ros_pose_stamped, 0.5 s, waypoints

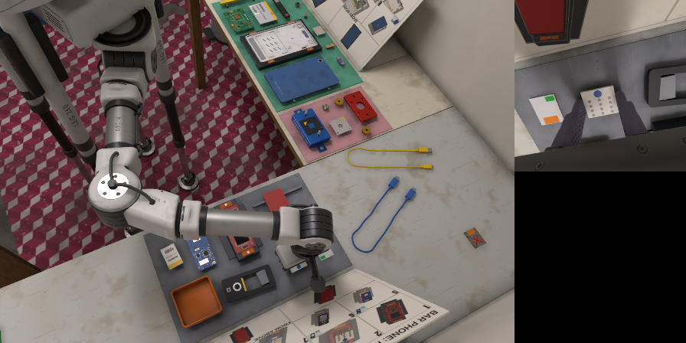R 805 -47 22, 0 1 -100, -40 -92 0, 41. Camera 855 -331 910, -27 40 -88, 76 65 6
pose: {position: {x: 0.8050, y: -0.0471, z: 0.0218}, orientation: {x: -0.979, y: 0.204, z: 0.003, w: 0.003}}
gripper: {position: 0.0411}

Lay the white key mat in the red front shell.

pose: {position: {x: 0.7979, y: -0.0465, z: 0.0418}, orientation: {x: -0.979, y: 0.204, z: 0.003, w: 0.005}}
gripper: {position: 0.0390}
